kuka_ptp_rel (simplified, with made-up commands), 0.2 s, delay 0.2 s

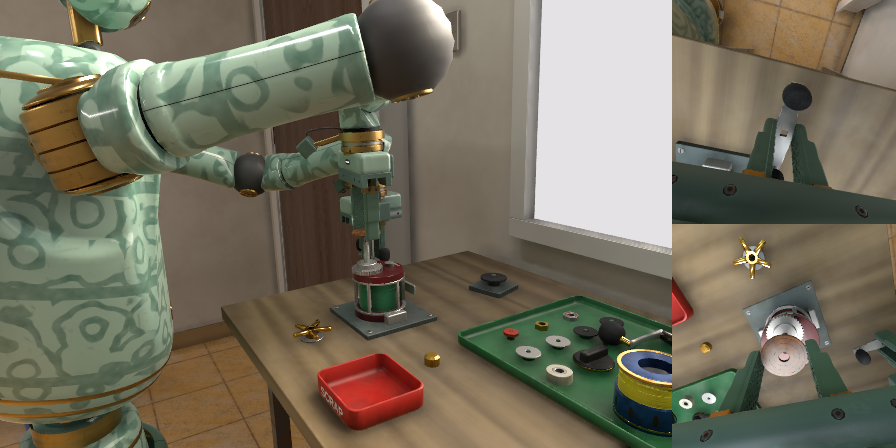R joints 116 36 -101 113 -111 100 -127, 454 -132 956, 0 0 -100, 14 99 0, 44. L joints 77 6 -64 75 107 -131 19, 543 12 856, -1 0 -100, 100 2 -1, 17. Torso joints 253. Base. Camera 97 -799 1146, 40 88 -23, 90 -43 -6

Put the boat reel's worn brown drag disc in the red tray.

R: PTP_REL {A1 1.12, A2 5.65, A3 -0.67, A4 5.12, A5 -0.32, A6 0.37, A7 -0.71}
R: GRIP(34.4)
L: PTP_REL {A1 0.01, A2 0.06, A3 -0.03, A4 0.16, A5 0.07, A6 -0.03, A7 0.12}
L: GRIP(0.0)
